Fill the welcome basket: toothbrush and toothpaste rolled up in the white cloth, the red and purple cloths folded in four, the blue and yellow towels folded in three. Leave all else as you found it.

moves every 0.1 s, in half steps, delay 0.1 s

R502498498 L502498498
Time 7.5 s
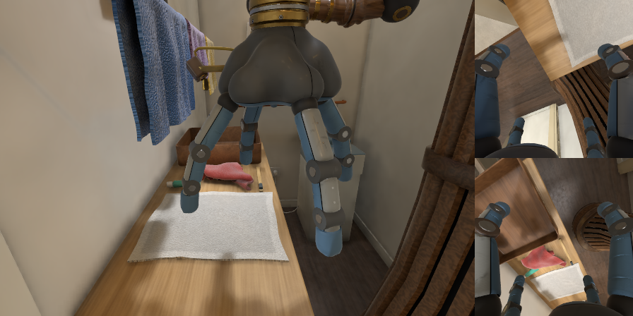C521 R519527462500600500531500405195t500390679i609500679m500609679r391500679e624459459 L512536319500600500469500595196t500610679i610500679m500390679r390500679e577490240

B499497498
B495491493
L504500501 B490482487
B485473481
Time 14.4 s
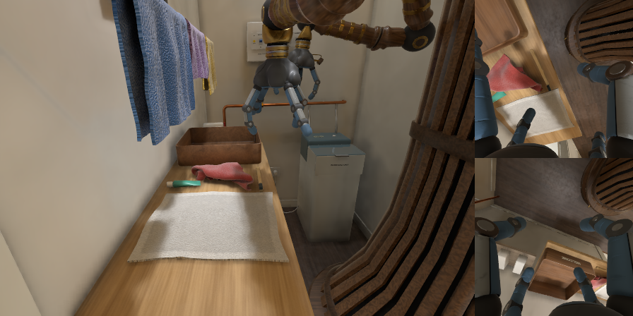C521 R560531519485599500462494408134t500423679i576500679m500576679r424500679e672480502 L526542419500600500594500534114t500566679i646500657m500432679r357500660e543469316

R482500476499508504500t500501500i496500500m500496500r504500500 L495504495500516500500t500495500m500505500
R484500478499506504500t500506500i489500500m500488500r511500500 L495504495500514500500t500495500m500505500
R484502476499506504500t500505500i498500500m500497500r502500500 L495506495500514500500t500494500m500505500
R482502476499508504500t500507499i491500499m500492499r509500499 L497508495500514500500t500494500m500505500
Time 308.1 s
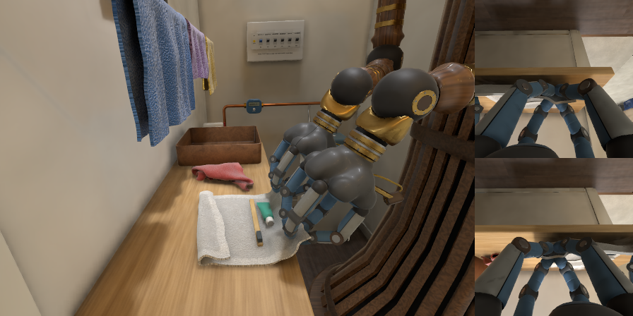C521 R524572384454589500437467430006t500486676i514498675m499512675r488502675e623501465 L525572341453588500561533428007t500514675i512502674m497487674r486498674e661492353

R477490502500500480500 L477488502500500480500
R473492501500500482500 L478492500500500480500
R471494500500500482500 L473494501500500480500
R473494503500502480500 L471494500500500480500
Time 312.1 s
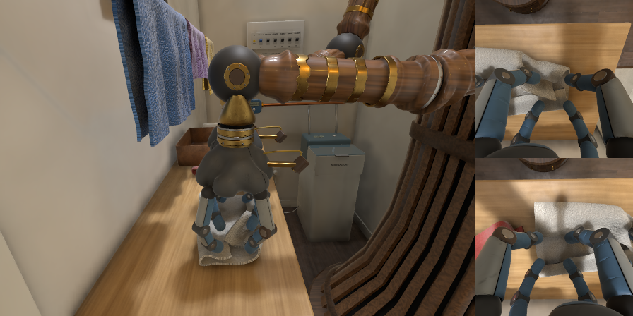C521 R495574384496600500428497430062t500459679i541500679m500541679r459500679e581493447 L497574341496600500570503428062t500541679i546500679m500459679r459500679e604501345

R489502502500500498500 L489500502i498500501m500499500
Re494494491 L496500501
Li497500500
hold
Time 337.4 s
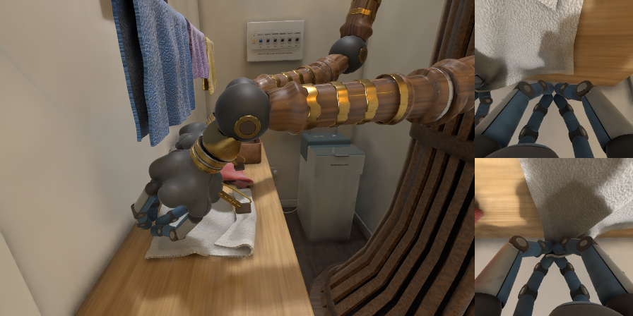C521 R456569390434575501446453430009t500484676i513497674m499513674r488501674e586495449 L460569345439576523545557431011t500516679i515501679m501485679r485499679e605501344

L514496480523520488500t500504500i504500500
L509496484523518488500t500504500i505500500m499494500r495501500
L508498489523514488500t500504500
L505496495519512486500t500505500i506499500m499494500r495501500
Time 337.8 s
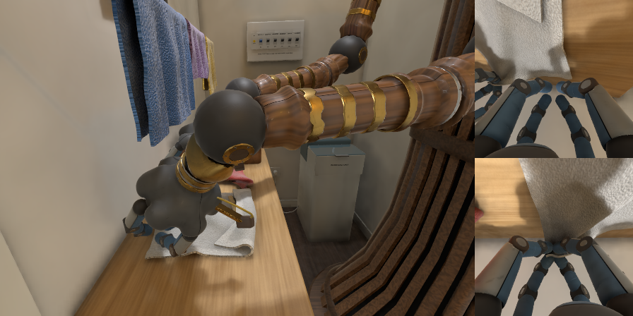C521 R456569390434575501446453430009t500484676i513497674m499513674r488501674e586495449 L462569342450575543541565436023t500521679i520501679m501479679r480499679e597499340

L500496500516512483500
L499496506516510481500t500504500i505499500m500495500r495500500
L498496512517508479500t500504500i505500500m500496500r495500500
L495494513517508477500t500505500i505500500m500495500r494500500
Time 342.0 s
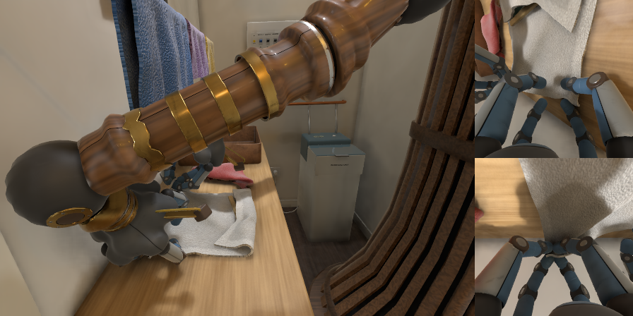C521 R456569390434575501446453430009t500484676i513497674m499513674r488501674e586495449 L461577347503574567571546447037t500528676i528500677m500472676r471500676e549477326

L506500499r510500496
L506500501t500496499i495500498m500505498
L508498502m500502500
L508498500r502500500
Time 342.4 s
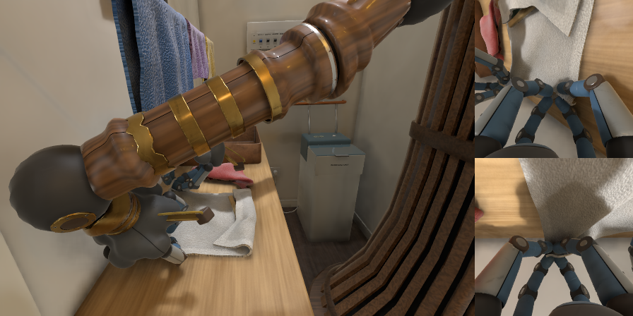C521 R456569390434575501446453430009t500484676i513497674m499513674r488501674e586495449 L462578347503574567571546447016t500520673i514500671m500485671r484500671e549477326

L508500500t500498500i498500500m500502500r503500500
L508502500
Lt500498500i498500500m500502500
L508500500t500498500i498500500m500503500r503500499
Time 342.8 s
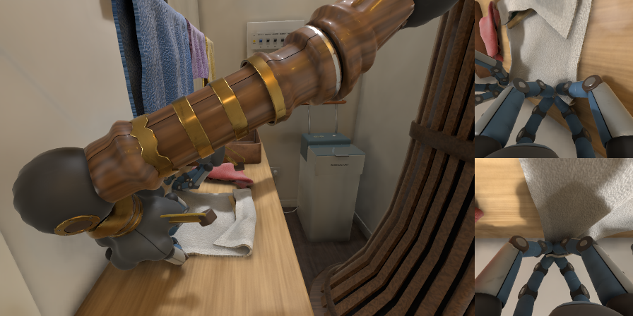C521 R456569390434575501446453430009t500484676i513497674m499513674r488501674e586495449 L463579346502574567571546447013t500518673i513500671m500486671r486499672e550477326

L508500500t500498500i498500500
L508502500t500497499i497500499m500503499r504501499
L508502500m500503499
L508502500i497499499r504501499
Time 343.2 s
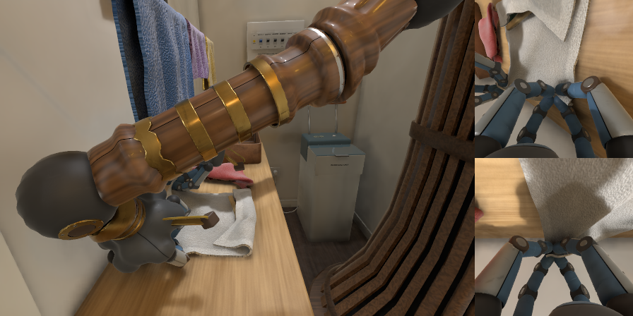C521 R456569390434575501446453430009t500484676i513497674m499513674r488501674e586495449 L463579346502574567571546447009t500516673i511501671m500488672r486499672e551478326

Lt500498500m500504499
L506502501t500498500r505502498
L508502500t500498500i497500499m500504498
Lt500498500i496500499m500505498
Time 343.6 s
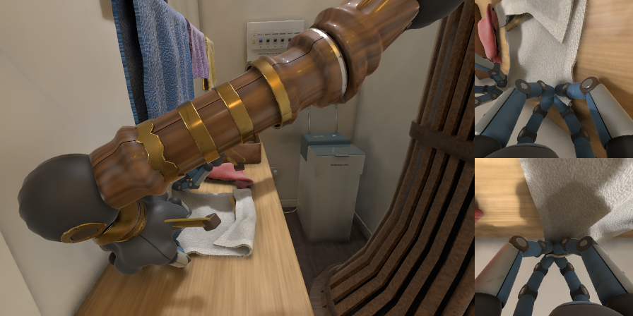C521 R456569390434575501446453430009t500484676i513497674m499513674r488501674e586495449 L464580345502574567571546447007t500515674i511500672m500488673r487497673e551478326

Lt500498499i495500498r506503497
Lt500497499r506503498
Lm500506497
hold
R508496502 L507496504501500504500i495499498r507503497
R516494503 L509490504502500511500t500497499
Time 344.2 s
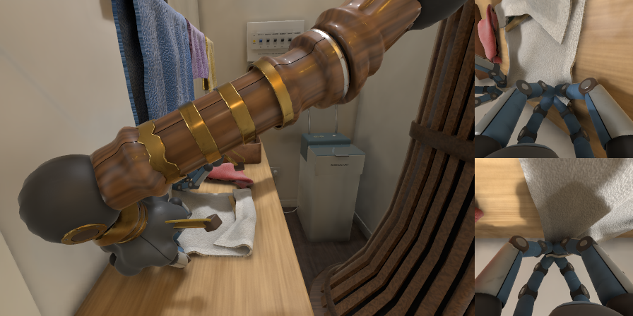C521 R456569390434575501446453430009t500484676i513497674m499513674r488501674e587496449 L464580345502574567571546447007t500514674i510501673m500488673r487497673e553479326

R522492502 L514484503501500516500i494499497m500507496
R528488504 L518478504500500518500t500495498r508503496
R532488502500500500500 L520474504502500519500
R532488502500500498500 L522474504502500519500r509503496
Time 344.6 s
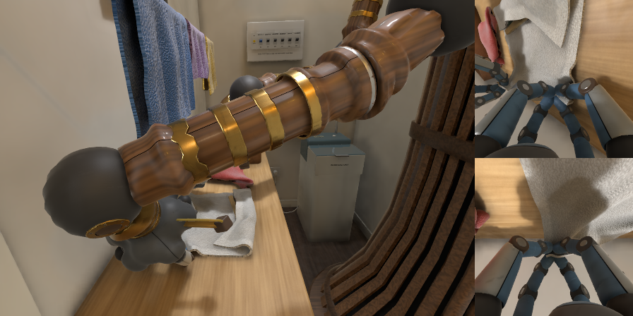C521 R461567390434575501446453430009t500484676i513498674m499513674r488501674e592497451 L467576345494574567565554447007t500514675i509501673m500488673r487497674e566488329

R532486502 L524474505501500516500i494499497
R534482503498500498500 L526472503499500514500m500507496
R540480502499500494500 L530472504497500514500t500494497
R542474502502500492500 L536472505495500513500m500508497
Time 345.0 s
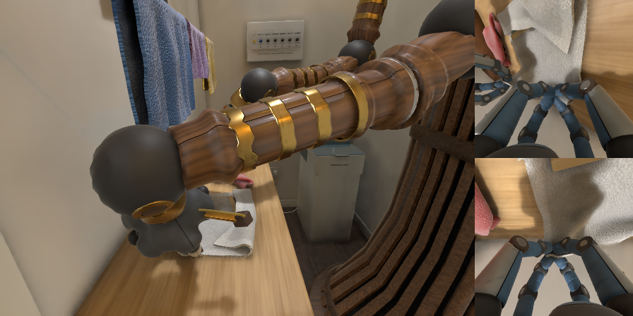C521 R469564390436577500445454430009t500484676i513497674m499513674r488501674e597499454 L471571345485573567558562447007t500515676i509501673m500489673r487498675e580494333

R544474503502500492500 L540472504494498511500r510502495
R547476501500500492500 L540474504494498507500i494499497
R545478501500500490500 L540480506493498503500i493499496m500508495
R542480502498500487500 L538484506492498500500
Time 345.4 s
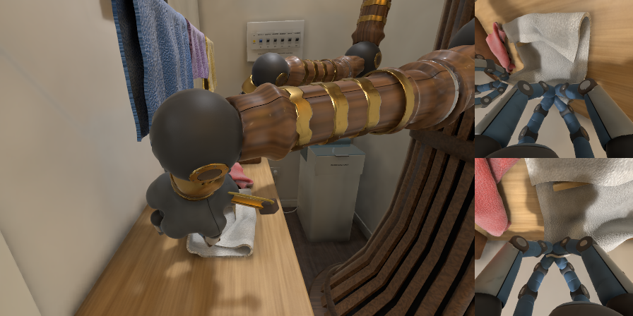C521 R479559390441581500443458430009t500484676i513497674m499513674r488501674e602500456 L480565346479575563554563444006t500515676i509501673m500489674r486498675e593499338

R542480502498500487500 L536486503490496500500r511502494
R544482503499500485500i492503496 L536486503488496500500
R544484503497498485500 L538488506488498498500t500493497
R542486504496498487500 L536492505488498498500
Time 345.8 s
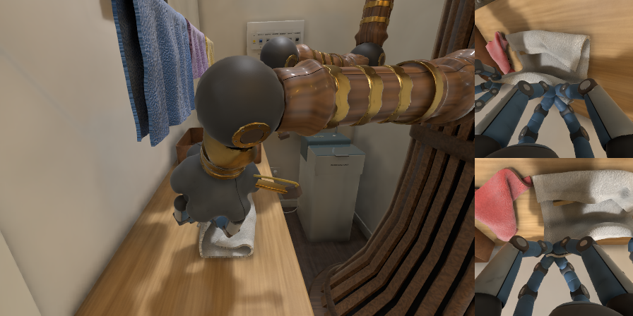C521 R489555390449586499439463430009t500484676i513498674m499513674r488501674e606500457 L488562346477580556556557441006t500515676i509502673m499490674r487498675e603500341

R540494504496500489500 L534496505488496500500
R538502502498498489500 L530500504488496500500t500493496i493498496
R538508502498498489500 L528504502488496500500m501509496
R540514502498500491500 L528508502487498502500
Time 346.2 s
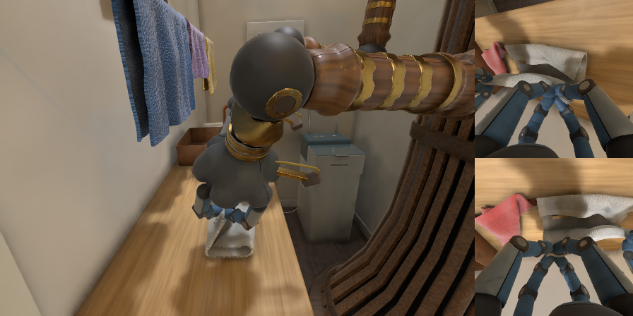C521 R498555390457590496437467430009t500484676i513498674m499513674r488501673e609501459 L494562346476585547558551437005t500514676i509501673m499489674r486497675e612501344

R538518502497500493500t500507497 L528510504489498502500i492499496
R534520503497498493500 L526510503489496502500m500509495r512503494
R528518502497498495500m501491495r507499496 L520508504491498502500
R520514502499500496500 L514508503494500501500t500492496
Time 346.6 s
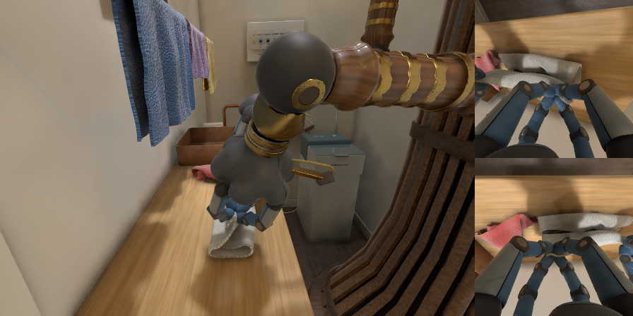C521 R505559390461592494436468430009t500484676i513498674m499513674r488501674e613501461 L500565346474588539559547434005t500514676i508502674m500490675r487498676e619501346

R512508502 L508504502
Rr508499496 Lr512502493
Ri491502495 Li492498495m500509494
hold
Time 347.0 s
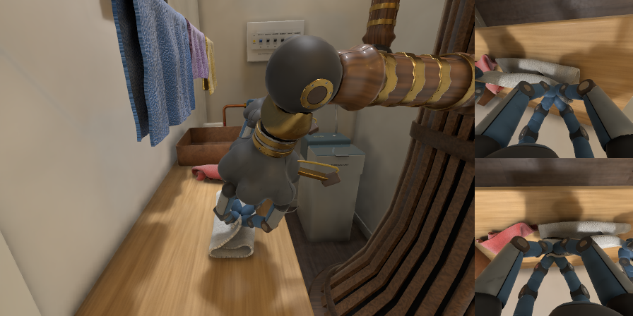C521 R507561390463593494435469430009t500484676i513498674m499513674r488501674e614501461 L501566346474589538559545433005t500514677i508502674m500490675r487497676e620501347

Rt500507496
Rm501490495
L504498503
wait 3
R506502501500500502500 L506500501498498502500
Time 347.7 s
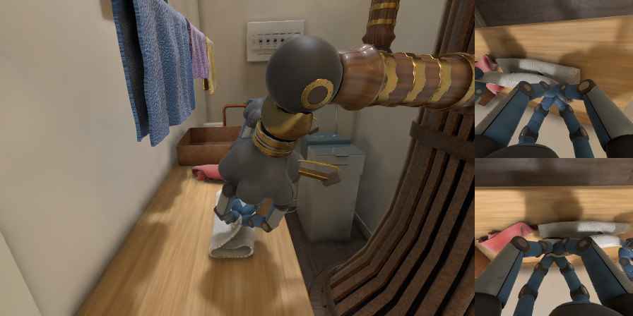C521 R507561390463593494435469430009t500484676i513497674m499513675r489501674e614501461 L501566346474589538559546433005t500514677i508502674m500490674r487497676e620501347

R512506500 L510502502497498504500
R518508502499500504500 L514504503495498503500
R520510502 L516504501493498505500
R522512500499500504500 L518506502493498505500
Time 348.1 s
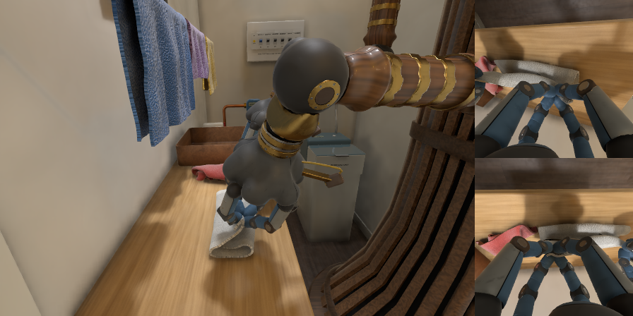C521 R510562390461592494436468430009t500484676i513497674m499513675r489501674e617501463 L503567346472589535559545433005t500514677i508502674m500490675r487497676e625501348

R522514500501500504500 L518508502493496505500
R524516501501500504500 L520508502491496504500
R526516501501500504500 L522508502491496504500
R526514501501500504500 L520508502493496505500
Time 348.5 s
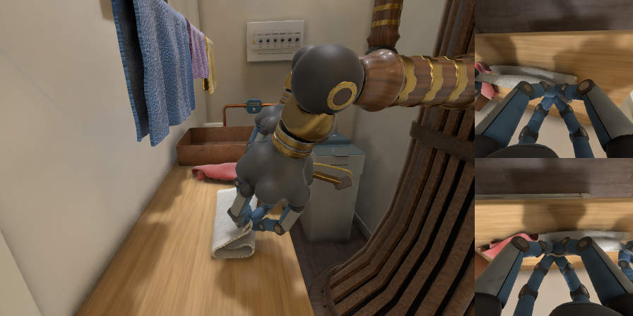C521 R514566390458591494437467430009t500484676i513497674m499513675r488501674e621501465 L507569346468590529559543432005t500514677i508502674m500490675r487497676e631500350

R524514501499500504500 L520508502493498505500
R520514502499500504500 L518506504493498505500
R520512502501500504500 L516506503493498505500
R516508501 L514506503495498503500
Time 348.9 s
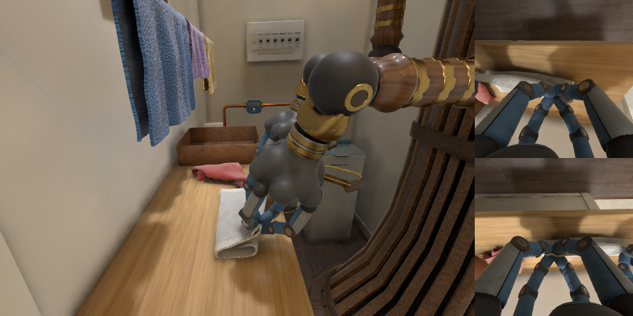C521 R520569390455589495438465430009t500484676i513497674m499513675r488501674e625501467 L511571346464591523559541431005t500514677i508502674m500490675r487497676e638499351

R512506500500500502500 L510504502
L504500501498498502500
L502498500
hold
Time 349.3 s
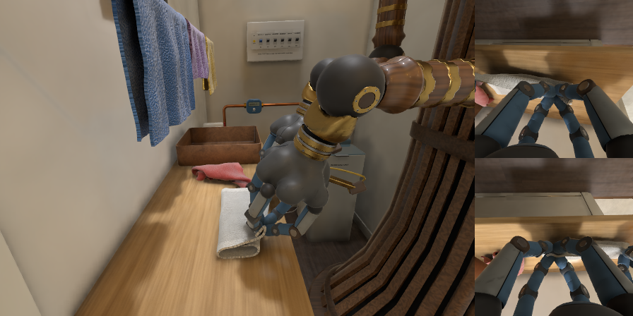C521 R521570390454589495438464430009t500484676i513497674m499513675r488501674e626501467 L512572346463591521560540431005t500514677i508502674m500490675r487497676e639499352

hold
R504494501 L502494500
R506492501 L502488500498500500500
R508490502502500500500 L502484500496500499500
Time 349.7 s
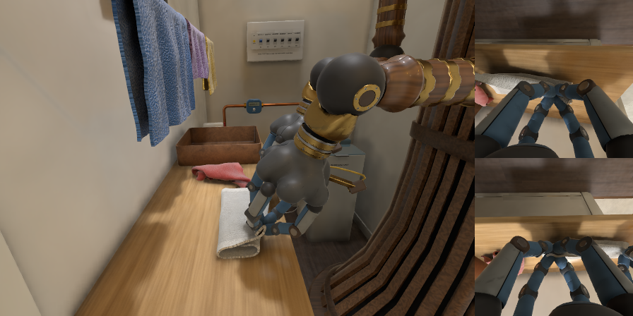C521 R521570389455589495438464430009t500484676i513497674m499513675r488501674e626501467 L512570346463591520560540430005t500514677i508502674m500490675r487497676e640499352

R510488502502502502500 L502482502494500499500
R510486502502502502500 L502482502494498499500
R510488502 L500482500496498501500
R510490500502500500500 L500484500496498501500
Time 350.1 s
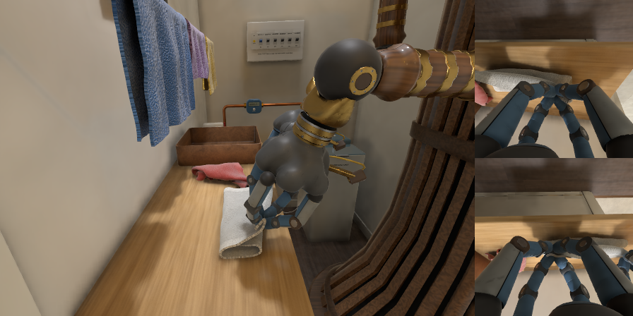C521 R523567390454589496438464430009t500484676i513497674m499513675r488501674e627501468 L511567345463591516560537430005t500514677i508502674m500490675r487497676e640498352

R512492500502500502500 L502488502
R514494501 L504492501496500499500
R514496501 L506494501496500501500
R516498501500500502500 L508496502
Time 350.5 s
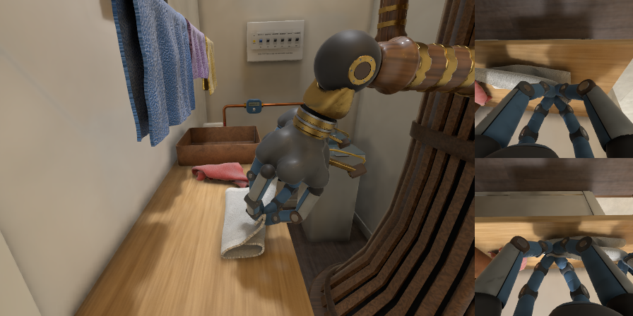C521 R525566390453588497438464430009t500484676i513497674m499513675r488501674e629501469 L512565346463592514561535429005t500514677i508502674m500490675r487497676e641498352

R518498502499500504500 L512496500497498504500
R518498502 L512496500
R516498501502500502500 L512496502497498504500
R512498502502500502500 L510498500
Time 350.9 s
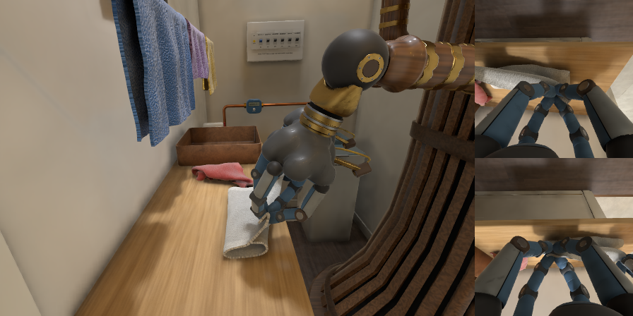C521 R529566389451587497439463430009t500484676i513497674m499513675r488501674e632500470 L514564346461591512561535429005t500514677i508502674m500490675r487497676e645497353

R510500502 L508498500
R506500501500500502500 L504498501500500502500
hold
hold
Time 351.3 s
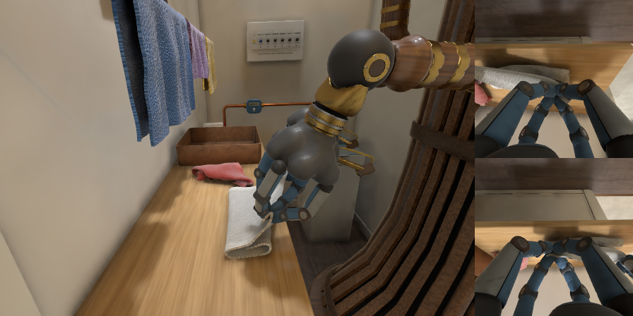C521 R530566389450586497440462430009t500484676i513498674m499513675r488501674e633500471 L515564346460591512561536429005t500514677i508502674m500490675r487497676e646497353

hold
R491486502500500498500 L494496501
R479474502499502496500 L486492499500500498500
R467468501499502494500 L478490500501500496500
R459464500499500494500 L471490500
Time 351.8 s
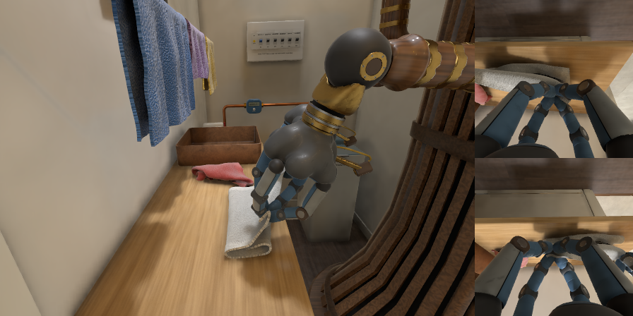C521 R527562390452588497438463430009t500484676i513498674m499513675r488501674e629501469 L512563345461591512561535429005t500514677i508502674m500490675r487497676e642498352

R455462501499500494500 L469492500502502498500
R453466503501500494500 L469490500503502496500
R453476503 L471492500
R453486503500500498500 L471496500502500500500
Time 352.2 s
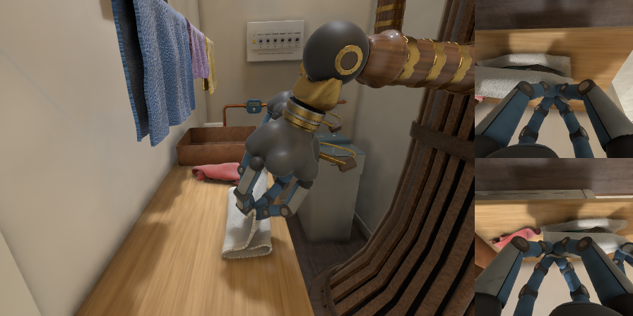C521 R516555390456590497437466430009t500484676i513497674m499513675r489501674e620501464 L505562346463592513561535429005t500514677i508502674m500490674r487497676e634500350

R449492502 L469498500
R445498501500500502500 L469500500502502500500
R440500502499500504500 L467500501502502502500
R438500502499500504500 L467500501501500504500
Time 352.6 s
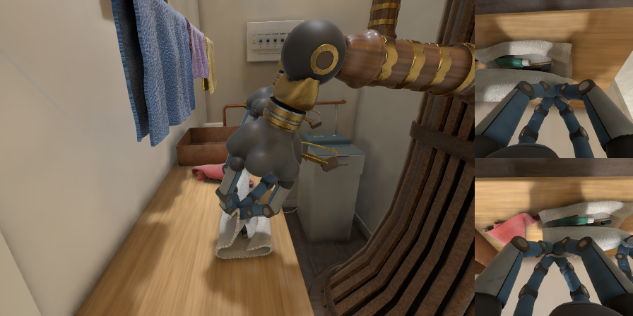C521 R503554390456590497437466430009t500484676i513497674m499513675r489501674e612501460 L498562345463592515560536429005t500514677i508502674m500490674r487497676e627501349

R443500501499500506500 L471500502503500505500
R449500500 L475502501
R461498502499500504500 L480500500502500502500
R471498502499500504500 L485500501
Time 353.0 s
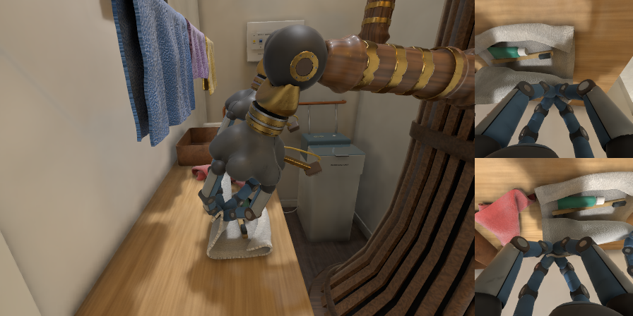C521 R491555390453588497438465430009t500484676i513497674m499513675r488501674e604500457 L491562345461590517559539430005t500514677i508502674m500489675r486497676e622501348

R485498503 L493500503
L500498502500502502500
hold
hold
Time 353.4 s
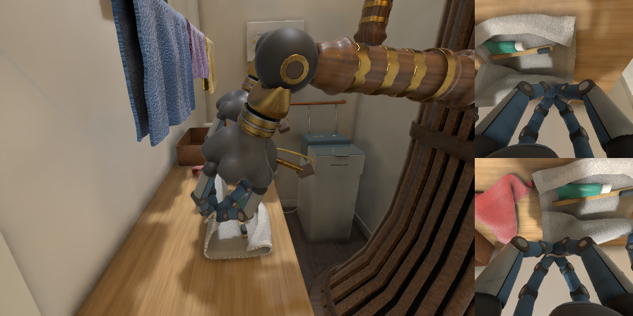C521 R487555390452588497438464430009t500484676i513497674m499513675r488501674e603500457 L489563346460590517559540429005t500514677i508502674m500489675r486497676e621501347

R502500500
hold
hold
hold
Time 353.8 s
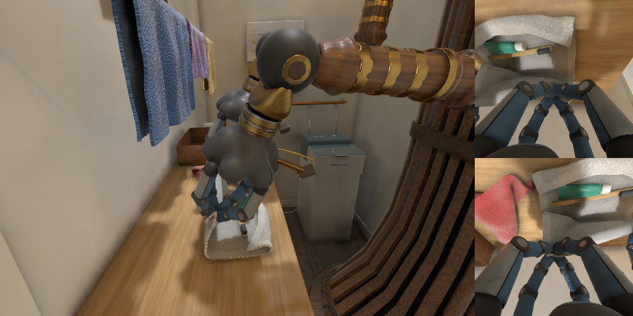C521 R487555390452588497438464430009t500484676i513497674m499513675r488501674e603500457 L489563346460590517559540429005t500514677i508502674m500489675r486497676e621501347

hold
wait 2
R482508500503500507500 L487506502503500505500
R459522500504500513500 L471514502504500509500
R445530499503500515500 L459520500506502509500
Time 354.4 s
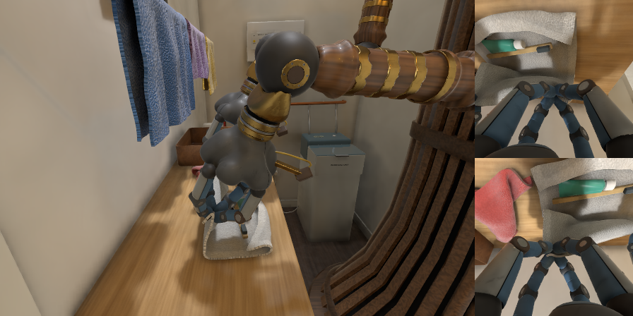C521 R481558390447585499440461430009t500484676i513497674m499513675r488501674e601500456 L485565346457588520557544430005t500514677i508502674m500489675r486497676e619501347

R437534499503502517500 L457522501508504512500
R441536500503502515500 L461522500508504512500
R449536502502500513500 L471522500506504509500
R454538503500500512500 L476522499507502507500
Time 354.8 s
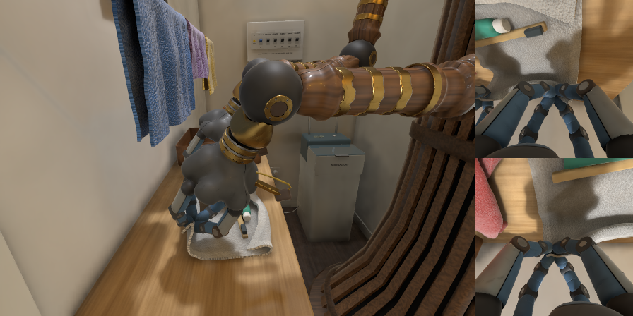C521 R469566390439580501443458429009t500484676i513497674m499513675r488501674e594498453 L477570346452584526552551431005t500514677i508502674m500489675r486497676e614501346

R458538504498500512500 L478522500505502507500
R460538504498500510500 L480522500505504505500r513503493
R462536505500500508500 L482518498505502505500
R471530502 L486514499503502505500
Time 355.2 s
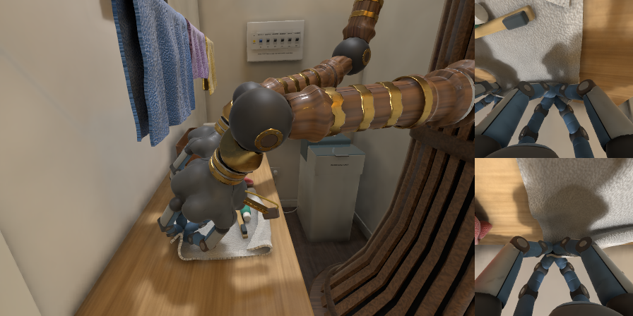C521 R459575391434575501446454429009t500484676i513497674m499513675r488501674e588496450 L471575346449580531548556432005t500514677i508502674m500489675r486497676e609501344

R479518502499500504500 L492510500502502502500
R489508504
R495500503 L502498502
R498496502
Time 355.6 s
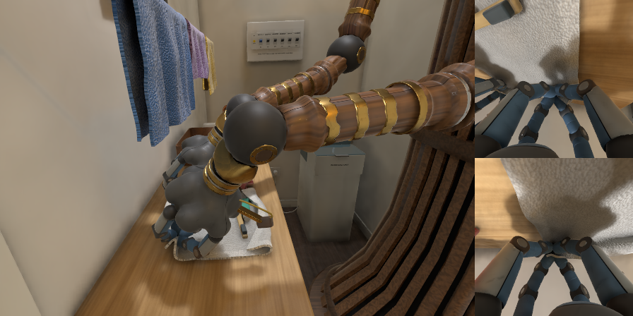C521 R456577391433574501447453430009t500484676i513498674m499513675r488501674e585495449 L470576346449580531547557432005t500514677i508502674m499490674r487497676e607501344

hold
R497498504t500504498i496502498m501495497r504499498
R497496504t500497501i504502502m501504501r495499502
R500494502t500490502i513502504m501513503r486499504
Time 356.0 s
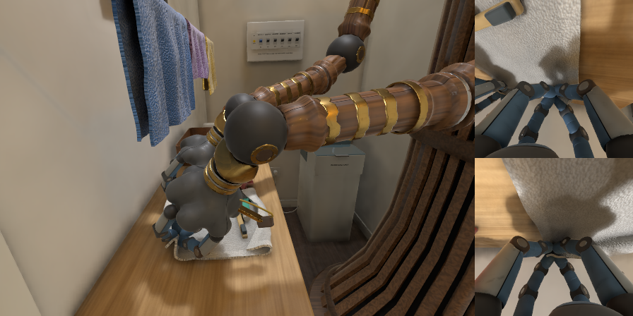C521 R455577391433574501447453430011t500483677i514498675m499514676r487501675e584495449 L470576346449580531547557432005t500514677i508502674m500490674r486497676e607501344

R502494502t500493502i510502504m501510503r488498504
R502494502t500490502i513501503m500512503r487499503
R502492502t500496501i505501501m500505501r495500501
R504488501t500492500i508500500m500508500r492500500
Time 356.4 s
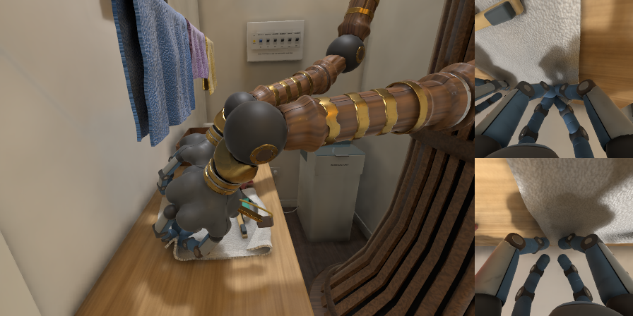C521 R455575391433574501447453430036t500472679i527500679m500527679r473500679e584495449 L470576346449580531547557432005t500514677i508502674m500490674r486497676e607501344

R508480500500500498500t500498500i502500500m500502500r497500500
R517468497499500496500t500494500i507500500m500507500r493500500
R525460497499500494500t500497500i503500500m500503500r497500500
R531464496499500494500t500494500i506500500m500506500r494500500
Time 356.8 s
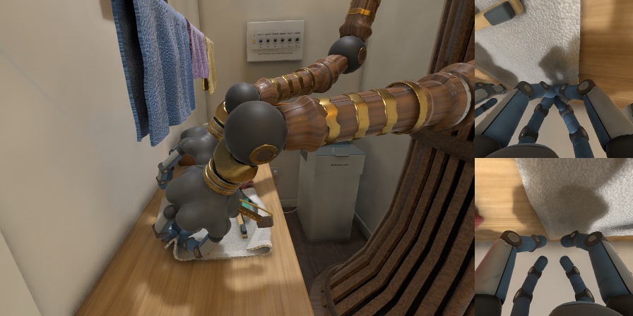C521 R458570390435576501446454430046t500467679i533500678m500533678r467500678e587496450 L470576346449580531547557432005t500514677i508502674m500490674r486497676e607501344

R536472493499500494500t500498500i503500500m500503500r497500500
R549482491502500492500t500497500i504500500m500504500r496500500
R562486488502500490500t500498500i503500500m500503500r497500500
R576492487501500486500t500498500
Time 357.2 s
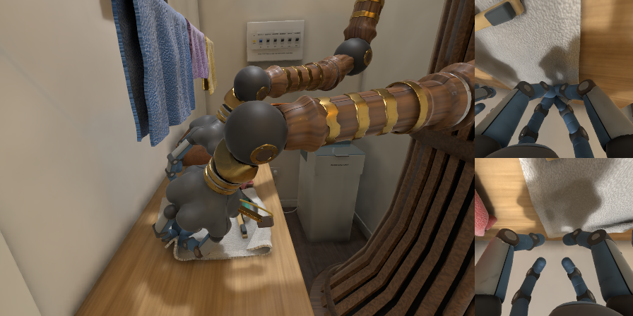C521 R469565388440580501443458429054t500463679i537500678m500537678r463500678e593497452 L470576346449580531547557432005t500514677i508502674m500490674r486497676e607501344

R587492485499500485500t500498500i502500500m500502500r498500500
R591494482499500485500
R590496479501500486500t500498500i502500500m500502500r498500500
R582496480500500488500
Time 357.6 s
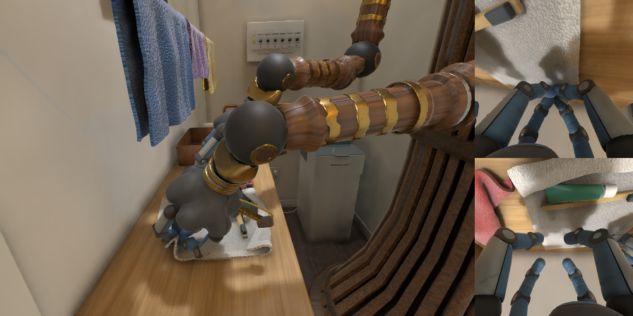C521 R489564383449586500439464429058t500461679i539500679m500539679r461500678e601499454 L470576346449580531547557432005t500514677i508502674m500490674r486497676e607501344

R573498482500500490500
R566502479502500492500
R558504477502502492500
R554508476500500492500
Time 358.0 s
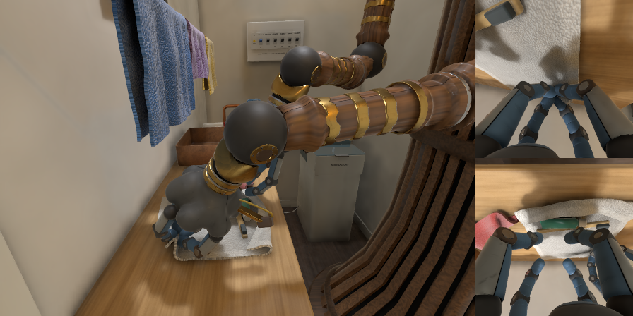C521 R503565378454589501436468430060t500460679i540500679m500540679r460500679e605500455 L470576346449580531547557432005t500514677i508502674m500490674r486497676e607501344

R552510474499500494500
R548512477499500496500
R541514480499500496500t500499500i501500500m500501500r499500500
R530514484
